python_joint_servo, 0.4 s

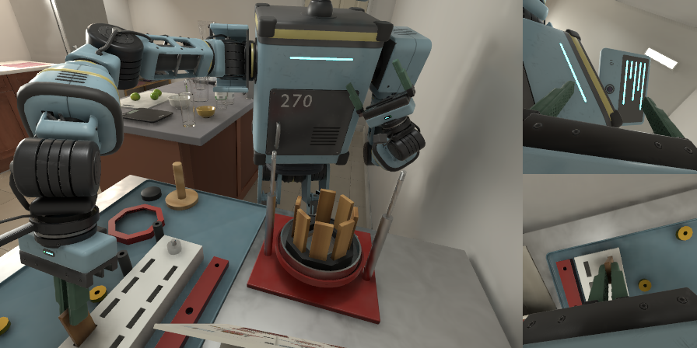R joints 111 44 -123 62 98 -58 40, 620 -449 982, 26 -11 -96, -37 -93 0, 7. L joints -2 12 -10 140 -32 62 -137, 193 113 1234, -18 -58 79, 57 59 56, 110. Torso joints 502. Base. Camera 850 -213 1337, -86 7 -50, 7 100 3
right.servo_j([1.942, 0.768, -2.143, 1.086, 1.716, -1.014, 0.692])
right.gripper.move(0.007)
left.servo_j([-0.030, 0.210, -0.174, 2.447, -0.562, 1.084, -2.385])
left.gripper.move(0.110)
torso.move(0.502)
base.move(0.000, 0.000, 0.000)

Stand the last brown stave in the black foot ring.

right.servo_j([1.997, 0.782, -2.126, 1.112, 1.710, -1.077, 0.703])
right.gripper.move(0.000)
left.servo_j([-0.031, 0.211, -0.174, 2.448, -0.562, 1.085, -2.385])
